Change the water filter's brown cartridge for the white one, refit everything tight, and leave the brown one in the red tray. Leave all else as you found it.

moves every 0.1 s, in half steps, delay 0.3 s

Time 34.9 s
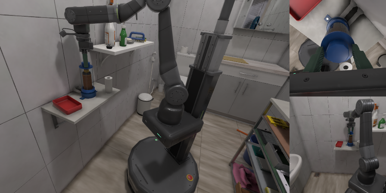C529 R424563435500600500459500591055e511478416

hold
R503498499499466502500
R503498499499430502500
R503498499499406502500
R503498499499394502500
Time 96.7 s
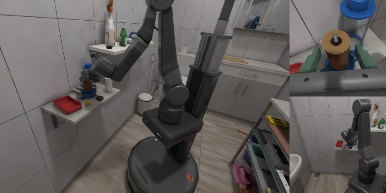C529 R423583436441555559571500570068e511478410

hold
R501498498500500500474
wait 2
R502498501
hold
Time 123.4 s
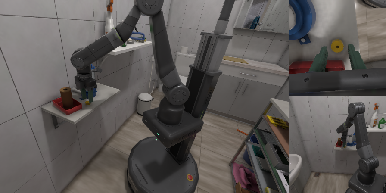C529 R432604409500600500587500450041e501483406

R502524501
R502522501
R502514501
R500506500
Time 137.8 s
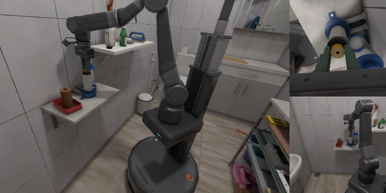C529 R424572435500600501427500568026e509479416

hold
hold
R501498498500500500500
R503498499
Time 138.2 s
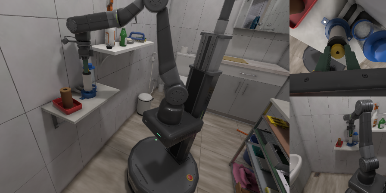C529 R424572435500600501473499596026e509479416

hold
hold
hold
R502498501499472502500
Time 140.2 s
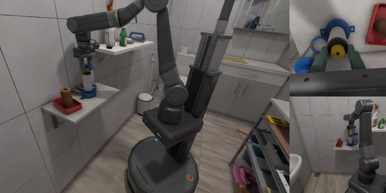C529 R424572435500600500470500404039e509479416

R503500499502386501500
R503498499500386500500
R503498499500386500500
R503498499499386502500
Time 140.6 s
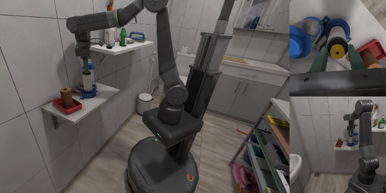C529 R424572435500600500551500414039e508479416

R503498499499388502500
R502498501500388500500
R500498500500390500500
R501500498500404500500
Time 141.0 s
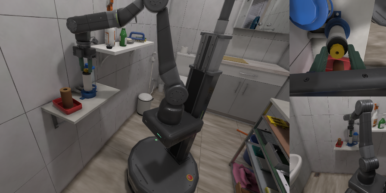C529 R424572435500600500598500481039e509479416

R503500499500426500500
R503498499500458500500
R503498499
R503498499501498503500
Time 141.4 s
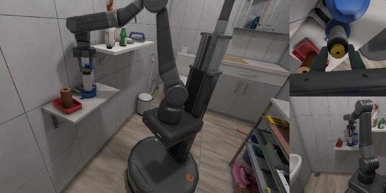C529 R424572435500600500585500552039e508480416

R503498499501500503476
R503498499500500500500
hold
hold
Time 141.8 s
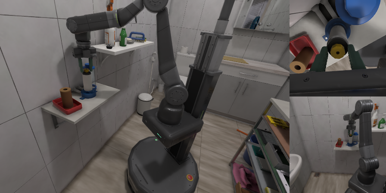C529 R424572435500600500578500562039e508479416

hold
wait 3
R503498499500528500500
R503498499500560500500
R503498499500586500500
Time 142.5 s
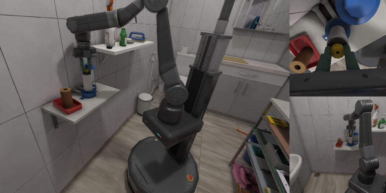C529 R424572435500600500578500562025e508479416

R503498499500604500500
R503498499500612500500
R503498499500614500500
R504498500500614500500
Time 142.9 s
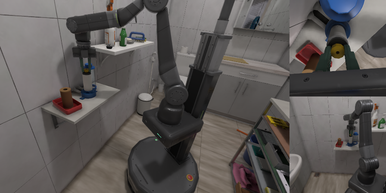C529 R424572435500600500596500528025e509479416

R504500500500612500500
R504500500500612500500
R504500500500614500500
R504500500498614499500
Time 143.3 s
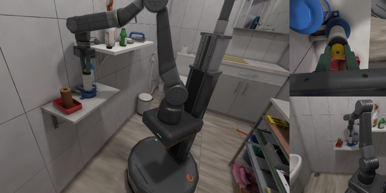C529 R424572435500600500586500448025e509479416

R505500498498614499500
R505500498498614499500
R505500498498614499500
R505500498498614499500
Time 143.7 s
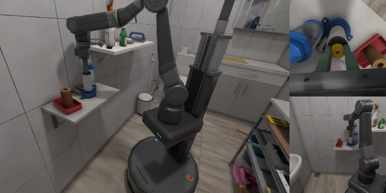C529 R424572435499600500519500402025e509479416

R505500498498614499500
R505500498498614499500
R504500496498612499500
R504500496498612499500
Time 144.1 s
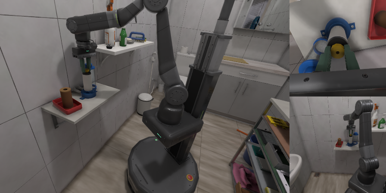C529 R424572435500600501440500420025e508479416

R504500496498614499500
R504500497498614499500
R504500497498614499500
R502500496498614499500
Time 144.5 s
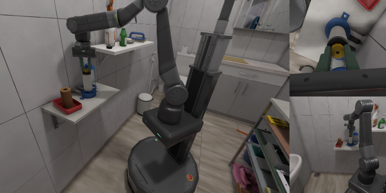C529 R424572435500600501400500491025e508479416

R502500496498610499500
R502500496498596499500
R502500496498574499514
R502500496498542499500
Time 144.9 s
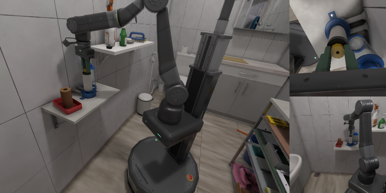C529 R424572435500600501427499568025e509479416

hold
R501498498500502500500
hold
hold
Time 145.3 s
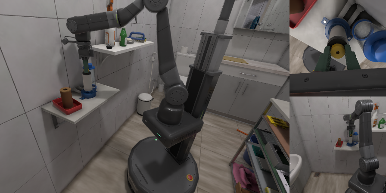C529 R424572435500600500473500596038e508479416

hold
R503500499499472502500
R503500499499440502500
R502498501500414500500
R502498501500396500500
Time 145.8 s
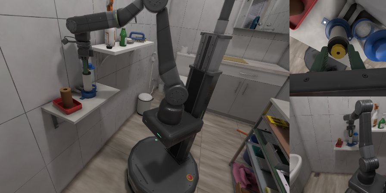C529 R424572435500600500474500597039e508479416

R503498499500388500500
R503498499500386500500
R503498499500386500500
R503498499500388500500
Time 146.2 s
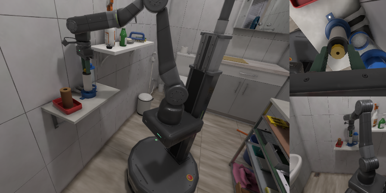C529 R424572435500600500425500566039e508479416

R503498499499388502500
R503498499499386502500
R503498499500386500500
R503498499500386500500
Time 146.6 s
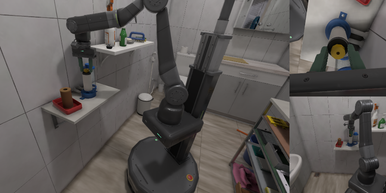C529 R424572435500600500400500499039e508479416

R501500498500386500500
R502500501502386501500
R502498501502388501500
R503498499500388500500
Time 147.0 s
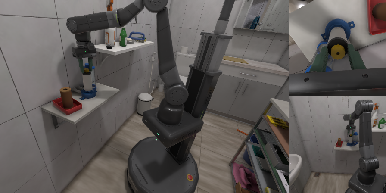C529 R424572435500600500442500418039e509479416

R501498498500386500500
R501498498500386500500
R503498499499386502500
R503500499499386502500
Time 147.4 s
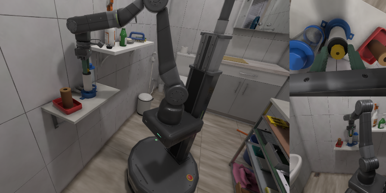C529 R424572435500600500522500402039e508479416

R503498499500388500500
R503498499500388500500
R503498499500386500500
R502498501502388501500
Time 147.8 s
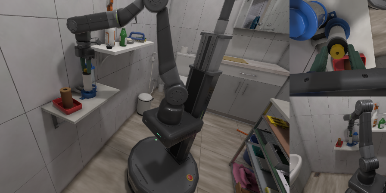C529 R424572435500600500587500451039e509479416

R503498499501404503500
R503500499499426502500
R503498499500458500500
hold
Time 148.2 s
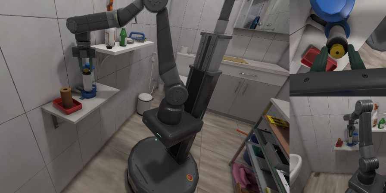C529 R424572435500600500595500531039e508479416

hold
R502500501500500500476
hold
hold
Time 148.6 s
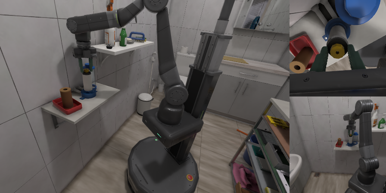C529 R424572435500600500578500562039e509479416

hold
R503498499
hold
hold
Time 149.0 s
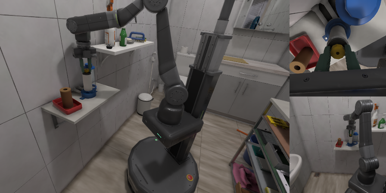C529 R424572435500600500578500563027e508479416

R503498499500530500500
R503498499500560500500
R503498499500586500500
R503498499500604500500
R503498499500612500500
R503498499500612500500
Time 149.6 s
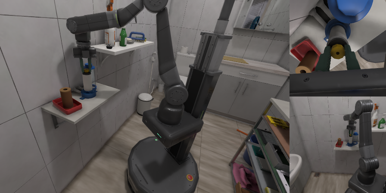C529 R424572435500600500590500544026e508479416

R503498499500614500500
R503498499500614500500
R503498499500614500500
R503498499498614499500
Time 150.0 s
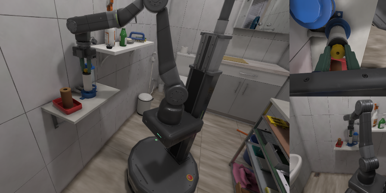C529 R424572435500600500595500468026e508479416

R504498500498614499500
R504498500498612499500
R504498497498612499500
R504498497498614499500
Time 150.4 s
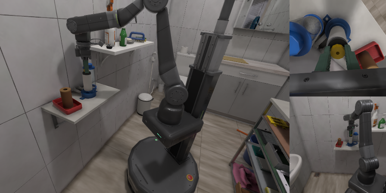C529 R424572435499600500539500408026e508479416

R504498497498614499500
R504498497498614499500
R504498497498614499500
R504498497498614499500
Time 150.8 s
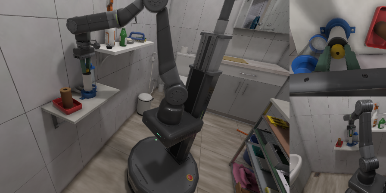C529 R424572435500600500458500409026e508479416

R504498497498614499500
R504498497498614499500
R504498497498614499500
R504498497500614500500
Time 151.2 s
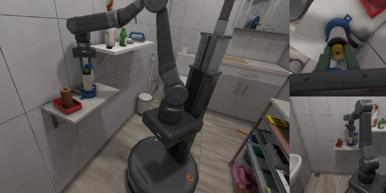C529 R424572435500600501404500471026e508479416

R504498497500614500500
R504498497499610502500
R503498499499594502500
R503498499500574500513
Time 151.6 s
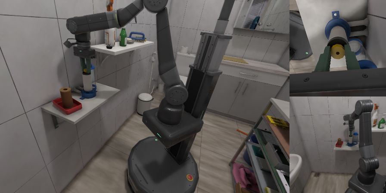C529 R424572435500600500414500552026e508479416

R503498499500544500500
hold
hold
hold
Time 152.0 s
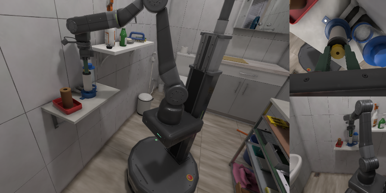C529 R424573435500600500467500594026e508480416

hold
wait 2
R503498499499472502500
R503498499499440502500
R503498499500414500500
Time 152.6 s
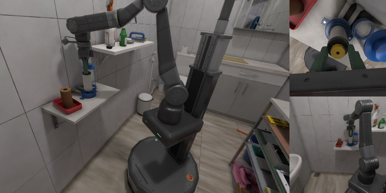C529 R424572435500600500474500597039e508480416

R501498498500396500500
R501498498500388500500
R503498499500388500500
R503500499500386500500
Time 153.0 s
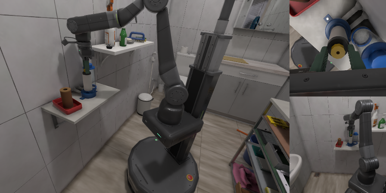C529 R424572435500600500440500580039e508479416

R503500499499386502500
R503498499499386502500
R502498501500388500500
R502498501500388500500
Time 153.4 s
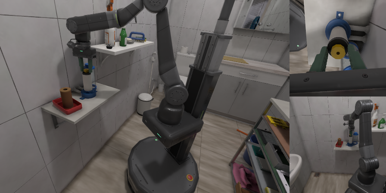C529 R424572435500600500400500509039e508480416

R503498499500386500500
R503498499499386502500
R503498499501386503500
R503498499502386501500
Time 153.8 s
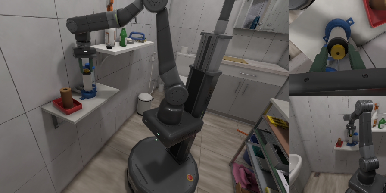C529 R424573435500600500426500433039e508480416

R501498498500386500500
R501500498500388500500
R503500499500388500500
R503498499500386500500
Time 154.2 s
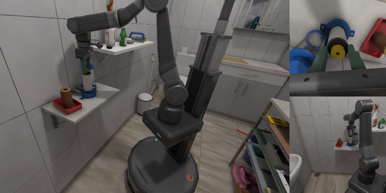C529 R424572435500600500501500400039e509479416

R502498501499386502500
R502498501499386502500
R503498499502386501500
R503498499502386501500
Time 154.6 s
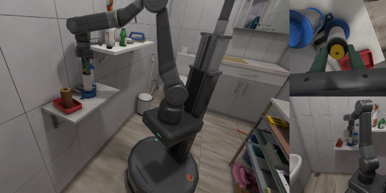C529 R424572435500600500575500434039e508480416

R503498499499390502500
R503498499499406502500
R501498498500426500500
R501498498500458500500
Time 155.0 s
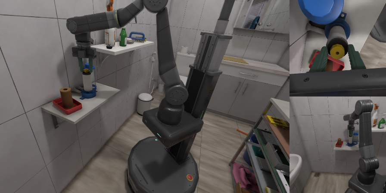C529 R424572435500600500599500512039e508479416

hold
R504500500500498500500
R503500499502500501476
hold
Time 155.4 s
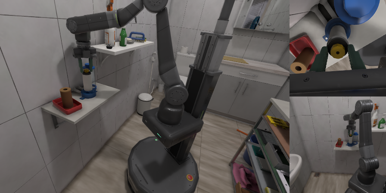C529 R424572435500600500579500561039e508480416

hold
hold
hold
hold
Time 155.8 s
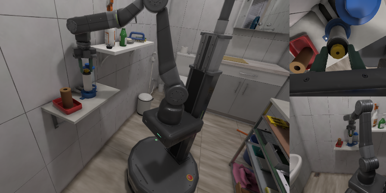C529 R424573435500600500578500562035e508479416

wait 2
R503498499500528500500
R503498499500560500500
R503498499500586500500
R503498499498602499500
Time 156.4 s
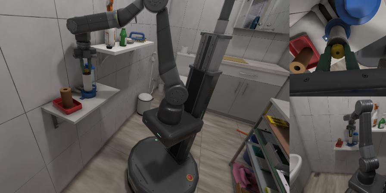C529 R424573435500600500580500560025e508479416

R503498499498612499500
R503498499500614500500
R504498500498614499500
R504498500498614499500
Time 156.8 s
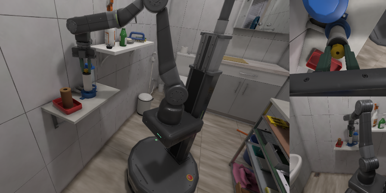C529 R424573435500600500600500499025e508479416

R504498500498614499500
R504498500498614499500
R504498500498612499500
R505498498498612499500
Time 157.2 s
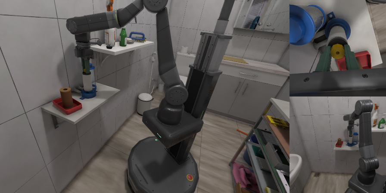C529 R424573435500600500566500424025e508479416

R505498498498614499500
R505498498498614499500
R505498498500614500500
R505498498500614500500
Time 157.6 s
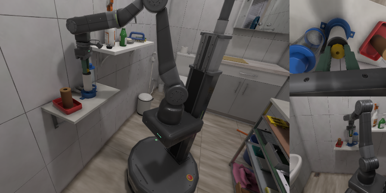C529 R424573435500600500488500401025e508480416

R505498498500614500500
R504498497500614500500
R504498497500614500500
R504498497500614500500
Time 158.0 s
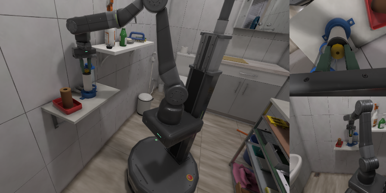C529 R424573435500600500418500443025e508480416

R504498497500614500500
R504498497500612500500
R504498497500612500500
R504498497500610500500
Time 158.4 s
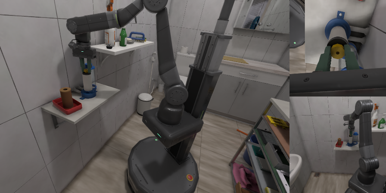C529 R424573435500600500403500523025e508480416

R502498496500598500500
R502498496500578500500
R502498496500546500500
R501498498500520500500
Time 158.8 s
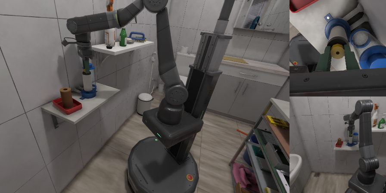C529 R424573435500600500448500585025e508479416

hold
hold
R501498498500504500520
hold
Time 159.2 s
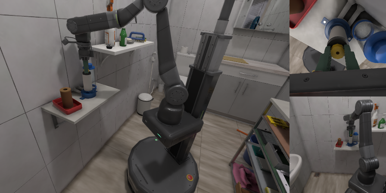C529 R424573435500600500471500596025e508479416

hold
hold
hold
hold
hold
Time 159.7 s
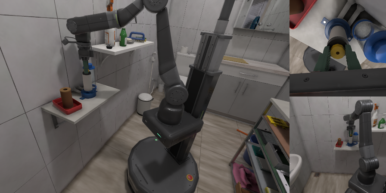C529 R424573435500600500472500596029e508480416

hold
R503494499499490502515
R503486499499474502500
R504476500500450500500
R503470499500430500500
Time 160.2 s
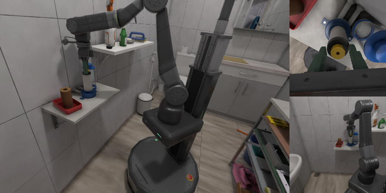C529 R424573435500600500472500596045e508480416

R502466501500414500500
R499468506500406500500
R500476513500402500500
R498484517500402500500
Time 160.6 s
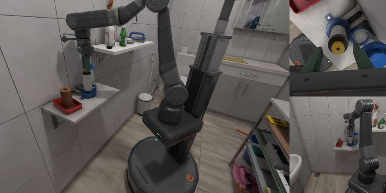C529 R424568435500600500436500577060e510479416

R498490521500400500500
R496494525499400502500
R496496525499402502500
R496496525502402501500
